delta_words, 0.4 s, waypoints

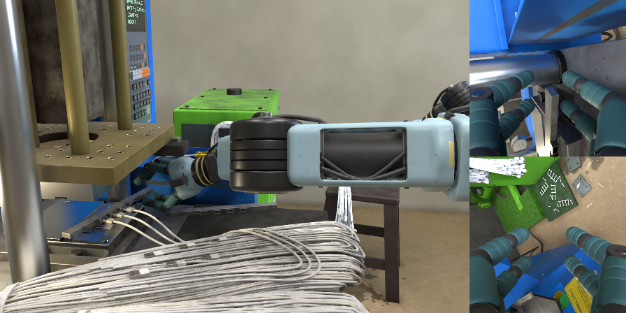R 372 305 1023, -49 74 46, 54 67 -51, 38, tips 19 -27 132, 19 27 131, -19 27 131, -19 -27 131. L -186 322 897, -85 38 37, 35 93 -15, 29, tips 19 22 131, 19 -23 131, -19 -23 131, -19 23 131. Camera 376, 0 27 96, 100 0 0

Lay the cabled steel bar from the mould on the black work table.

R right 0 tipaway 0 open 1t500500500i500500500m500500500r500500500 L left 5 down 5 near 13 tipnear 1 ccw 1 tipright 3 open 1t500501500i500500500m500500499r500500500
